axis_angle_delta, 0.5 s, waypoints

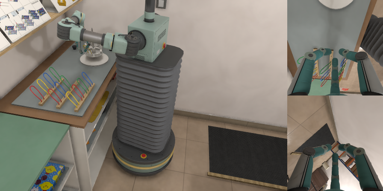R -89 -396 471, -62 -54 -57, -38 -43 82, 22, tips 0 -19 146, 16 10 147, -16 10 147. L 484 84 985, 0 0 -100, -67 -74 0, 24, tips 0 20 146, 17 -10 146, -17 -10 147. Base. Camera -494 1366 1781, 29 -75 -60, -92 -39 5

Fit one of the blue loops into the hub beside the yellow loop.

right position: 0.0 0.0 0.0; gripper: 2.2; thumb: 0.0 0.0 0.0; index: 0.1 0.0 0.0; middle: -0.1 0.0 0.0
left position: -7.0 12.1 -4.4; rotation: 0.00 0.00 -1.00 35.2; thumb: 0.0 0.0 0.0; index: 0.0 0.0 0.0; middle: 0.0 0.0 0.0
base: 0.0 0.0 0.0
